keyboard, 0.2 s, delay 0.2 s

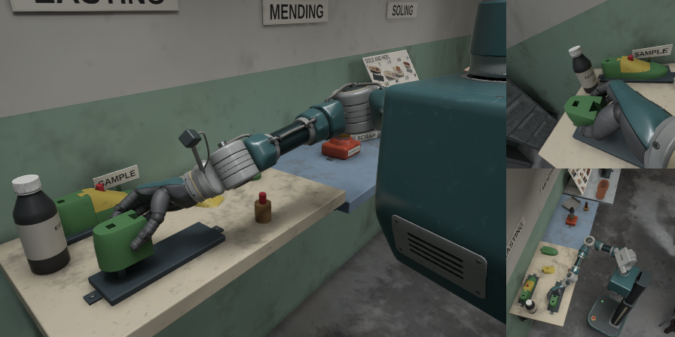R -232 326 521, -53 56 -64, -78 -3 62, 52, tips 15 11 125, 20 78 125, 4 79 125, -13 79 122, -27 78 109. Base. Camera 413, -1 38 93, 100 4 0

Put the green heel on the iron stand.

> f12 x15
